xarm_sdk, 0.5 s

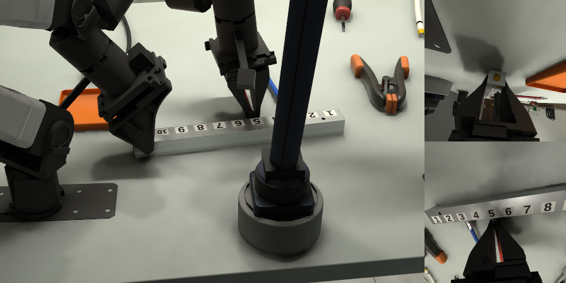R 219 14 20, 2 -12 -99, -15 98 -12, 10. L 165 168 18, 9 -61 -79, 99 13 1, 30. Camera -638 103 578, 82 -3 -58, -4 -100 -1
right.set_servo_cartesian([219.3, 13.7, 20.2, -172.9, -0.2, -171.1])
right.set_gripper_position(118)
left.set_servo_cartesian([165.5, 168.2, 17.6, 179.3, 38.1, 97.3])
left.set_gripper_position(339)

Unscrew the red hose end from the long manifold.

right.set_servo_cartesian([219.9, 10.5, 19.3, -215.5, 0.3, -171.3])
right.set_gripper_position(3)
left.set_servo_cartesian([165.4, 168.4, 17.6, 179.4, 38.0, 97.4])
left.set_gripper_position(225)
